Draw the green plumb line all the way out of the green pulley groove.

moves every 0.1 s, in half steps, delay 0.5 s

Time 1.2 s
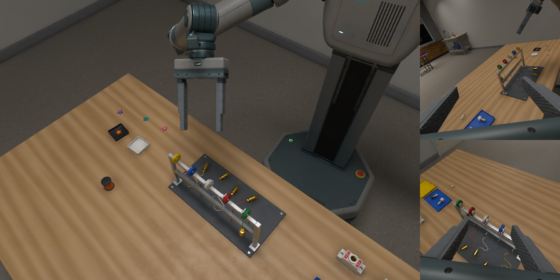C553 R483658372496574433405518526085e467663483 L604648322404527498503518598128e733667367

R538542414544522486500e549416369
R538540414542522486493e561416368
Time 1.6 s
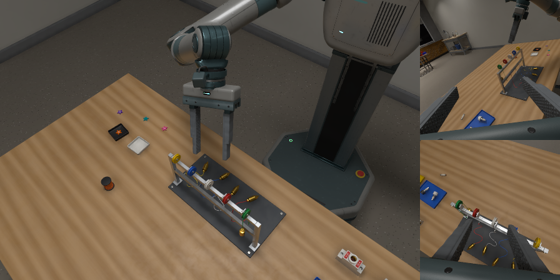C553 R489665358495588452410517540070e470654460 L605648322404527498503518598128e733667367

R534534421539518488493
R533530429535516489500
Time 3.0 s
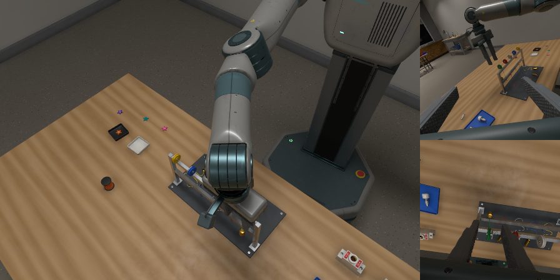C553 R504680324507599508426500568045e513621403 L605648322404527498503518598128e733667367

R509626518
R511630518
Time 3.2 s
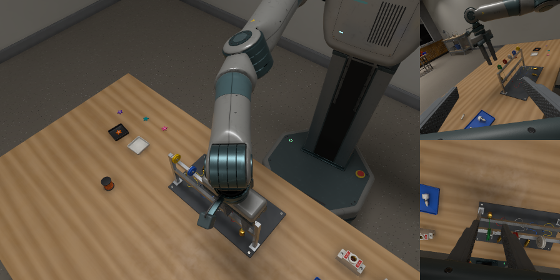C553 R504680324507599508426500568045e513621403 L604648322404527498503518598128e733667367

R513622519
R511598516
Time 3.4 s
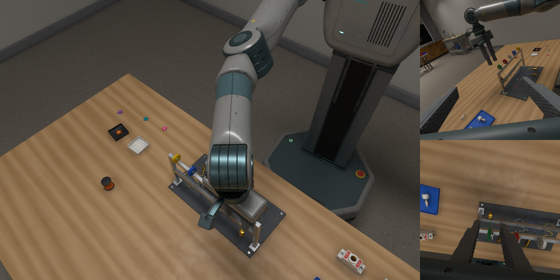C553 R504682324507599508426500568036e513621403 L605648322404527498503518598128e733667367

R510576512498500500496
R506550509
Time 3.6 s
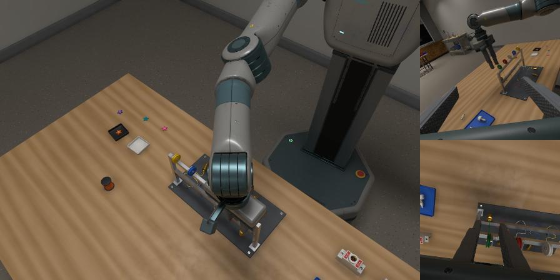C553 R504690325507599508426500568036e512626404 L605648322404527498503518598128e733667367

R503532507
hold
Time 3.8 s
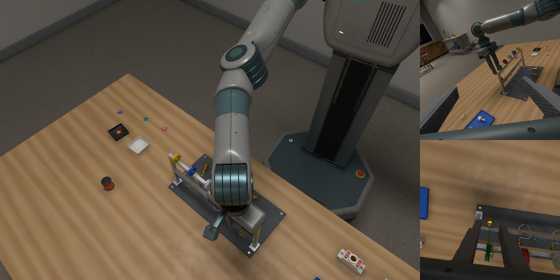C553 R505700326507599508426499568036e511632405 L604648322404527498503518598128e733667367

R501508506
hold
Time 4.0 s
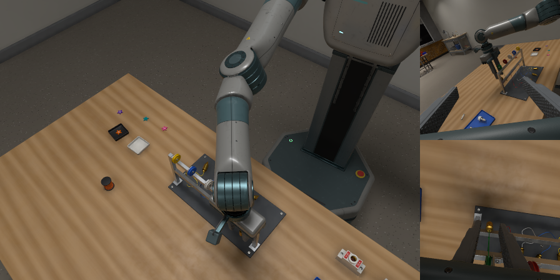C553 R506708327507599508426499568034e511637406 L605648322404527498503518598128e733667367

R501498504500500500468
hold
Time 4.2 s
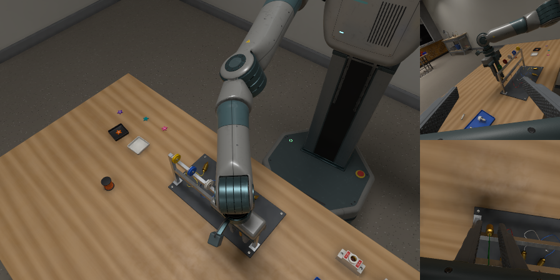C553 R506712327507599508426500568032e511640407 L605648322404527498503518598128e733667367

hold
hold
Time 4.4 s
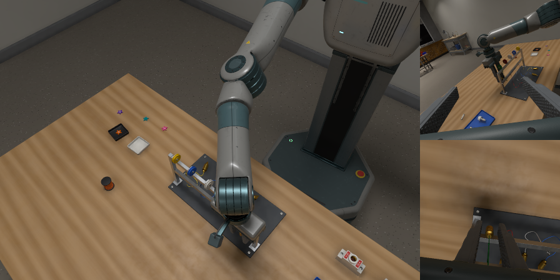C553 R506713328507599508426500568032e511641407 L605648322404527498503518598128e733667367

R499492504
R494466499498500502500
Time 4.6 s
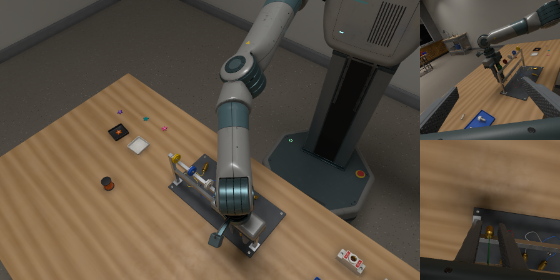C553 R506714328507599508426500568032e511642407 L605648322404527498503518598128e733667367

R489434494495500505500
R486400489490500508500
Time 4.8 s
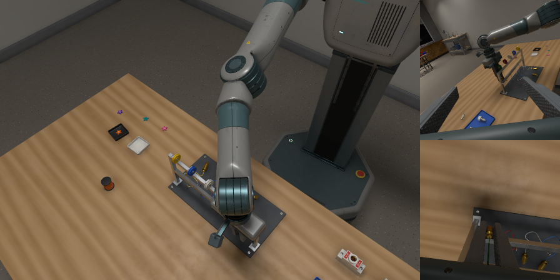C553 R506714328507599508426500568015e511642407 L605648322404527498503518598128e733667367

R485378491487500512500
R489364496483500515500e451458523
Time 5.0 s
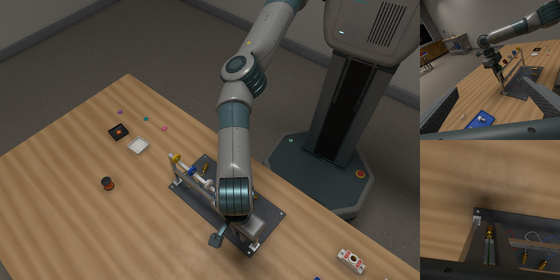C553 R506714328507599508426500568015e512641407 L605648322404527498503518598128e733667367

R497360504480498518500
R509370516475494522500
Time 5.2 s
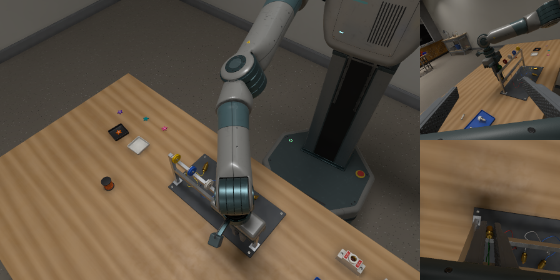C553 R506712327507599508426500568015e511641407 L605648322404527498503518598128e733667367

R519388526473490523500
R524414531476490520500
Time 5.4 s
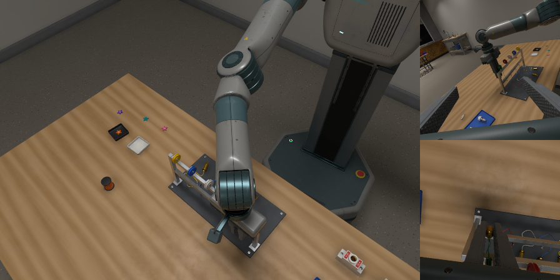C553 R505704326504600505426500568015e509638408 L605648322404527498503518598128e733667367

R521438529481490514500
R514464521488494510500
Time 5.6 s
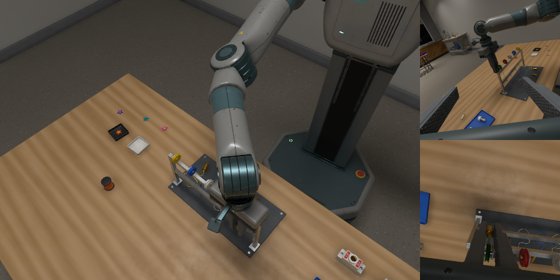C553 R504694325500600501426500568015e505635409 L605648322404527498503518598128e733667367

R508482512495496505500
hold
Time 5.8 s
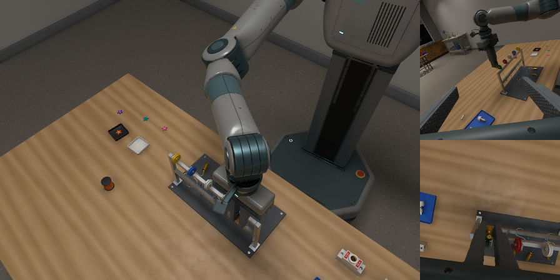C553 R505684326494600494425500567015e500632413 L605648322404527498503518598128e733667367

hold
hold
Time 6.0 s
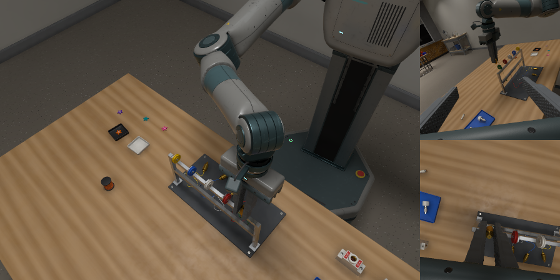C553 R506678328489598486423500564015e495632417 L605648322404527498503518598128e733667367

hold
hold
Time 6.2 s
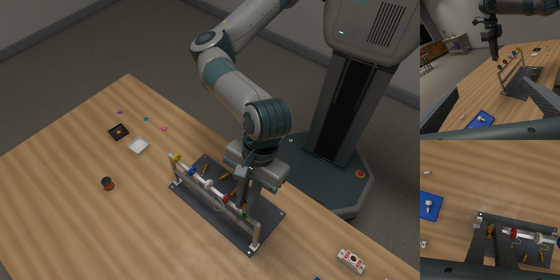C553 R508675329486598483422500563015e492631419 L605648322404527498503518598128e733667367

hold
R499496506
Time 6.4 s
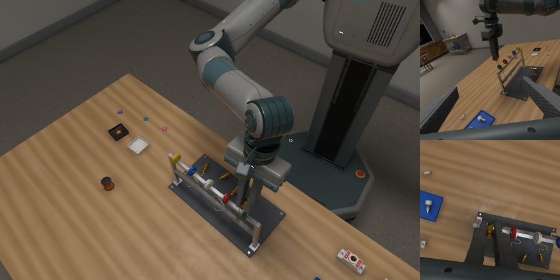C553 R508675330486598483422500563015e491631419 L605648322404527498503518598128e733667367

hold
hold
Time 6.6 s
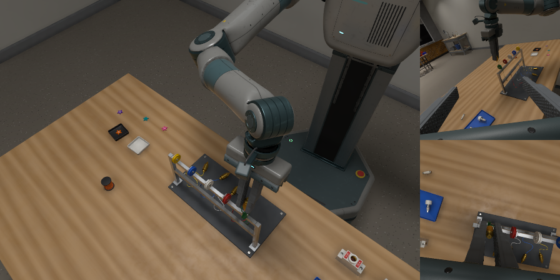C553 R508675330486598483422500563015e491631419 L605648322404527498503518598128e733667367

hold
hold
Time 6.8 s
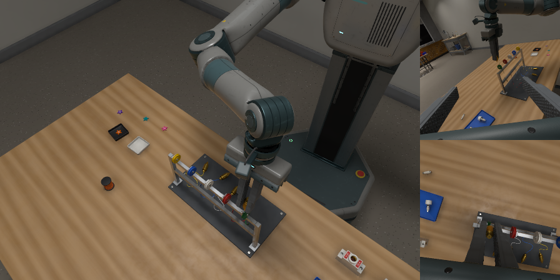C553 R508674330486598483422500563015e491631419 L605648322404527498503518598128e733667367

hold
hold
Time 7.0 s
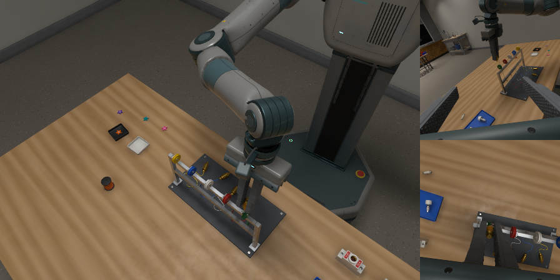C553 R508674330486598483422500563015e491631419 L605648322404527498503518598128e733667367

hold
hold
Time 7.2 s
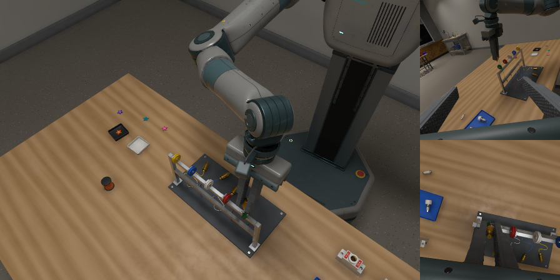C553 R508674330486598483422500563015e491631420 L605648322404527498503518598128e733667367

R522498523493494503500
R544500544488486508500
R565510564481478513500
R573524574477474514500
R564556566475472513500
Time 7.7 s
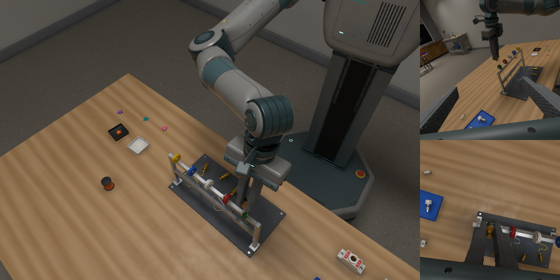C553 R508674330486598483422500563015e491631420 L605648322404527498503518598128e733667367

R549588551475474513500
R532616533475476511500
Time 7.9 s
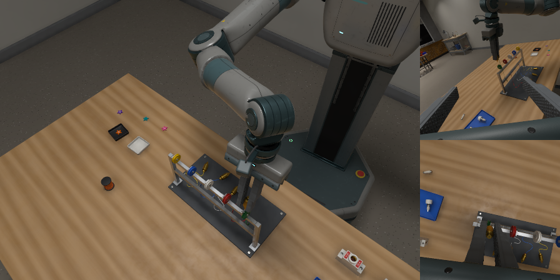C553 R509674331485597482421500562015e491631420 L605648322404527498503518598128e733667367

R520628520473478511500
R515632515473478511500
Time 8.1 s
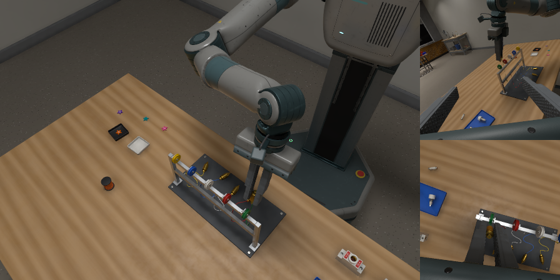C553 R514675335483595475418500557015e488634423 L605648322404527498503518598128e733667367

R513632515473478511500
R513632515473478511500
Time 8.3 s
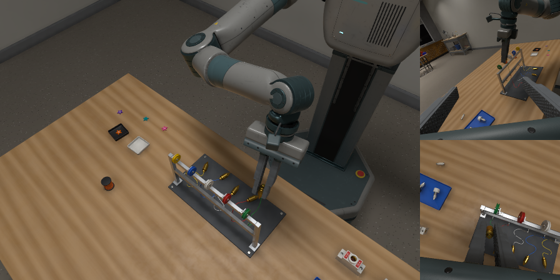C553 R519679340481593468414500551015e485638428 L605648322404527498503518598128e733667367

R513630515473478511500
R511618515476482509500
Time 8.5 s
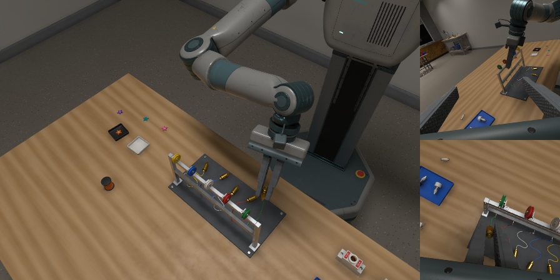C553 R521688342480590461411500545015e483645432 L605648322404527498503518598128e733667367

R510604512478484508500
R506580509480490506500
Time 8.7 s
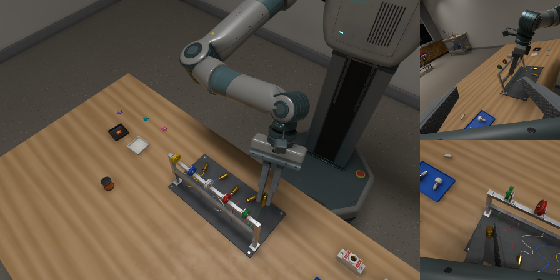C553 R522698343480586453408501540015e482652437 L605648322404527498503518598128e733667366

R503562507483494505500
R501538504
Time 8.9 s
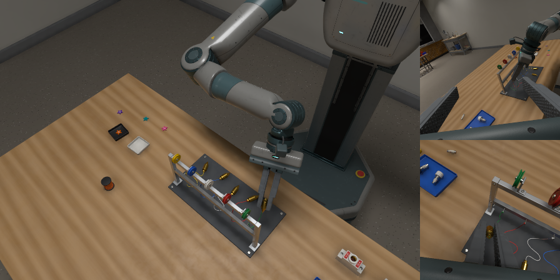C553 R523708344480582447406500535015e481659443 L605648322404527498503518598128e733667366

hold
hold
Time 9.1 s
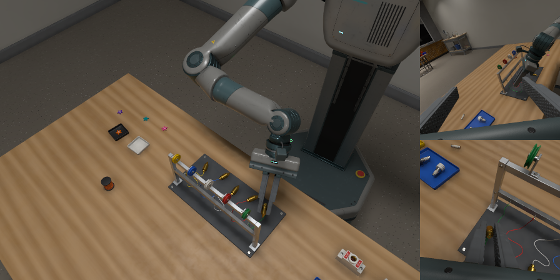C553 R524718345481578441405500530015e481666448 L605648322404527498503518598128e733667367

hold
hold
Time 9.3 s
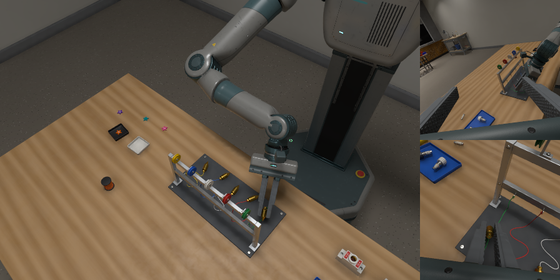C553 R525724345482575436404500527015e482671453 L605648322404527498503518598128e733667367

hold
hold
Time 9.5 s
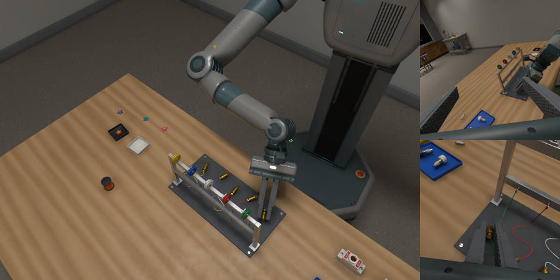C553 R525727345482573434404500527015e483675455 L605648322404527498503518598128e733667367

hold
R500498502500500500513
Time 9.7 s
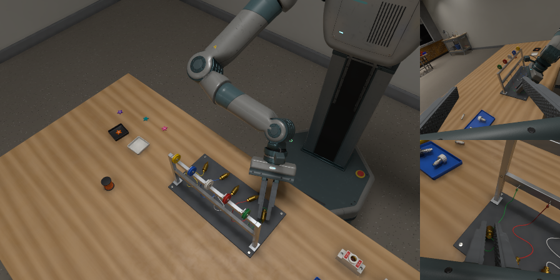C553 R525728346482572433404500527015e483676456 L605648322404527498503518598128e733667366

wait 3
R504484513502500498508
R507462528509500498500
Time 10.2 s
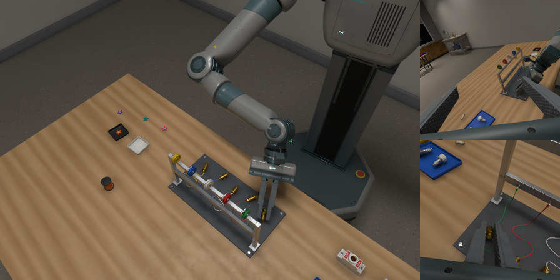C553 R525728346482572433404500527015e483676456 L605648322404527498503518598128e733667366

R510434541519500496518e478448479
R512412543532500492500
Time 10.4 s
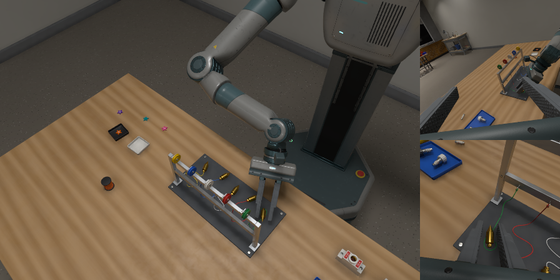C553 R525728346481572433404500527028e483676456 L605648322404527498503518598128e733667366

R510400541541500488518
R509396535547500487500
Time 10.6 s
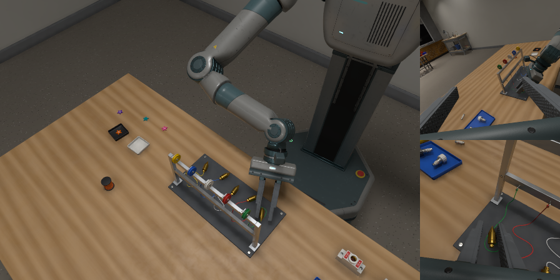C553 R525728346481572433404500527036e483676456 L605648322404527498503518598128e733667366

R510404531546500487508
R509418524537500489500
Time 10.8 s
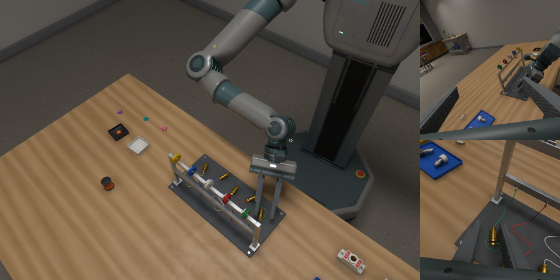C553 R525726347482574435404500527050e483675456 L605648322404527498503518598128e733667366

R506440520526500491500
R504464513
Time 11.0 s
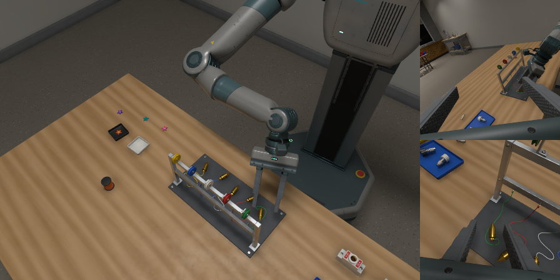C553 R526719351483579441404500527068e481670454 L605648322404527498503518598128e733667367

R500480508509500498500
hold
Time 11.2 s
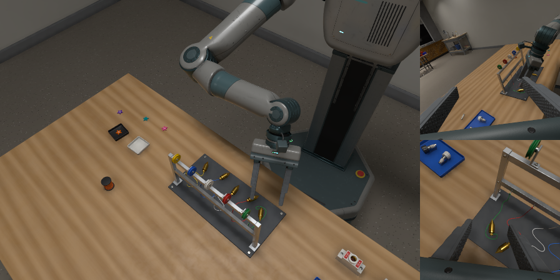C553 R526712353486586451404500527080e479663450 L605648322404527498503518598128e733667367

hold
hold
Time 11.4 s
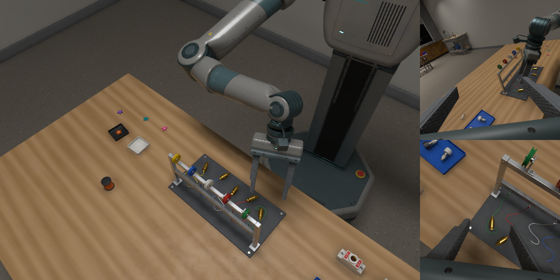C553 R527705354489591459404500527080e479657445 L605648322404527498503518598128e733667367

hold
hold
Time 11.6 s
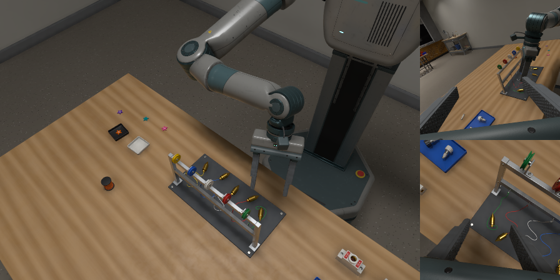C553 R527703355490592463404500527080e479654443 L605648322404527498503518598128e733667367

hold
hold
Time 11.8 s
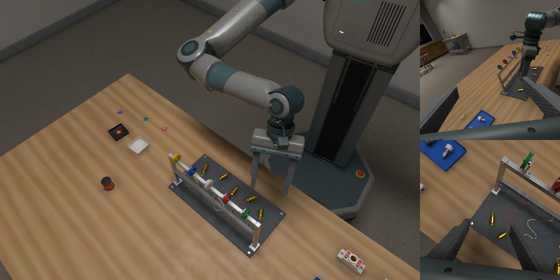C553 R527702356490593464404500527080e479654443 L605648322404527498503518598128e733667367

hold
hold
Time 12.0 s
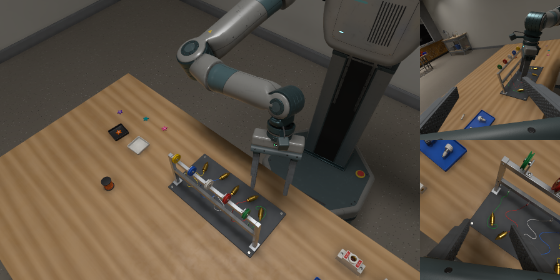C553 R527702355490593464404500527080e479653442 L605648322404527498503518598128e733667367

hold
hold
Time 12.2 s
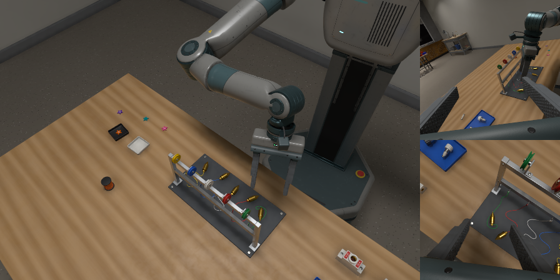C553 R527702356490593464404500527080e479653442 L605648322404527498503518598128e733667367

hold
hold
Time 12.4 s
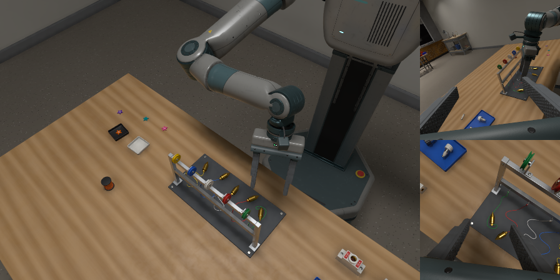C553 R527702355490593464404500527080e479653442 L605648322404527498503518598128e733667367

hold
hold
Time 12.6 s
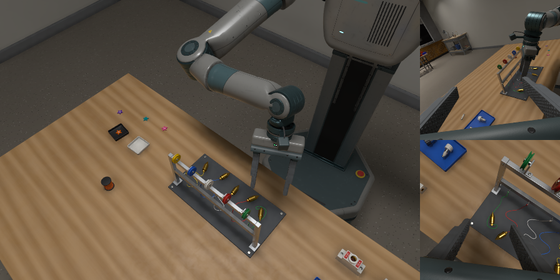C553 R527702355490593464404500527080e479653442 L605648322404527498503518598128e733667367

done
